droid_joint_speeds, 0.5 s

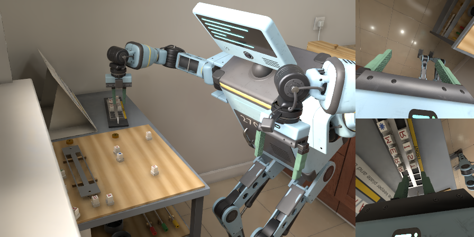R joints 110 88 -65 100 -89 100 -55, 426 -553 75, 1 0 -100, -92 40 -1, 31. L joints 16 127 39 113 128 -90 41, 420 323 229, 0 0 -100, 0 -100 0, 110. Torso joints 288. Base. Camera 1058 786 697, -52 -73 -43, -82 57 3

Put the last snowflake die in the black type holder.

[0.36, -0.50, -0.31, 0.13, 0.00, 0.05, 1.28, 0.72, 0.01, 0.00, 0.00, 0.00, 0.01, -0.01, 0.00, 0.00, -0.004, 0.000, 0.000, 0.000]
